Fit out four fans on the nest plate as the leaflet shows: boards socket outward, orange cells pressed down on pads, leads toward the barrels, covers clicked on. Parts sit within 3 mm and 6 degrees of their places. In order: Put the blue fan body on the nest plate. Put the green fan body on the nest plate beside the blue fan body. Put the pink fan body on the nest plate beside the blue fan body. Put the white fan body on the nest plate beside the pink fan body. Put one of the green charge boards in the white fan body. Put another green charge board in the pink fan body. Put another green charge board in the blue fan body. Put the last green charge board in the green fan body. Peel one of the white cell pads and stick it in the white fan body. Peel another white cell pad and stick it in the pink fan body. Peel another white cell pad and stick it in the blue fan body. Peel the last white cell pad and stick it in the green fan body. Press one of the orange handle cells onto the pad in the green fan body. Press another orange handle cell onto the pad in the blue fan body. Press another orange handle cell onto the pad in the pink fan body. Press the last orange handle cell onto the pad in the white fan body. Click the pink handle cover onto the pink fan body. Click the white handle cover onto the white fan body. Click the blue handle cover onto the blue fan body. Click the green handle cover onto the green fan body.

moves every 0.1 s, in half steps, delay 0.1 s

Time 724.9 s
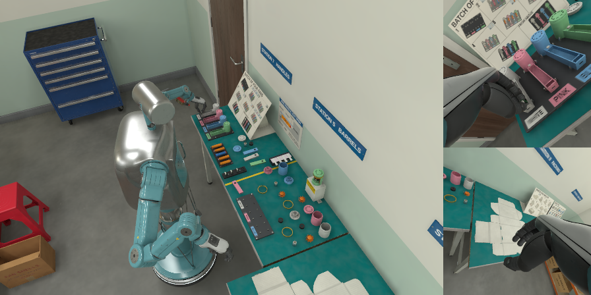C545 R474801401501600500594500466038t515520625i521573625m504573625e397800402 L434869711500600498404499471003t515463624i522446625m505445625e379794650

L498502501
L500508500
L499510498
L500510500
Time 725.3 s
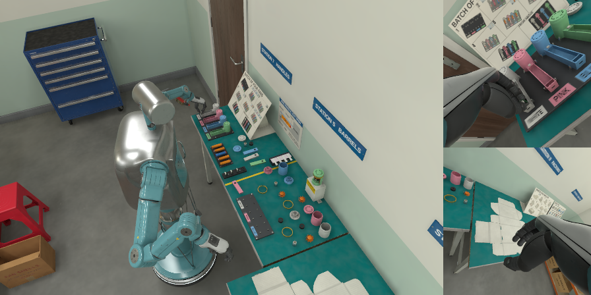C545 R474801401501600500594500466038t515520625i521573625m504573625e397800402 L434870711500600498404499471003t515463624i522446625m505445625e379794650

L500510500
hold
L500500500
hold
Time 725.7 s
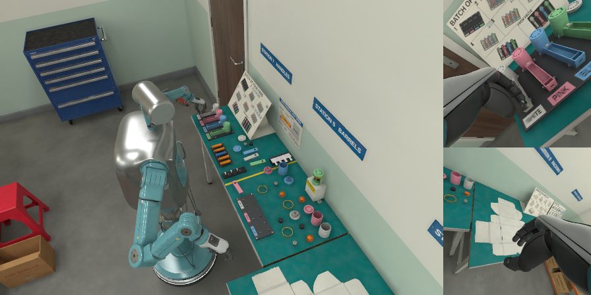C545 R474801401501600500594500466038t515520625i521573625m504573625e397800402 L434871711500600498404499471003t515463624i522446625m505445625e381795650

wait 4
Lt501492498i499505499
Lt500497499i500502499m500501499
Lt500501500i500499500m500499500
Lt500501500
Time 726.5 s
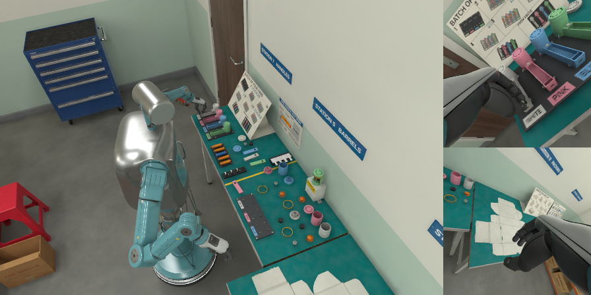C545 R474801401501600500594500466038t515520625i521573625m504573625e397800402 L434871711500600498404499471003t515464624i521446626m505445625e380795650

Lt500502500i500498500m500498500
Lt500502500i500497500m500497500
Lt500503500i500496500m500497500
Lt500501500
